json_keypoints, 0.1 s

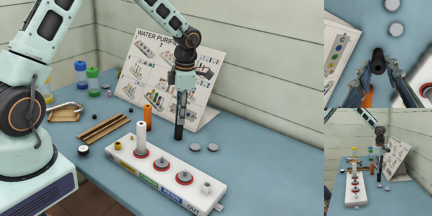R 527 -87 938, 0 0 -100, -68 -73 0, 28. Base. Camera -151 -564 1471, 66 54 -52, 66 -75 4
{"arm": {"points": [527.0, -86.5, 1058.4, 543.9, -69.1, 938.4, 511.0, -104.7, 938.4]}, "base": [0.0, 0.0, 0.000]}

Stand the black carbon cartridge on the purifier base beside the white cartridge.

{"arm": {"points": [524.9, -87.2, 1079.4, 539.9, -71.9, 959.4, 510.7, -103.4, 959.4]}, "base": [-0.1, 0.0, 0.000]}
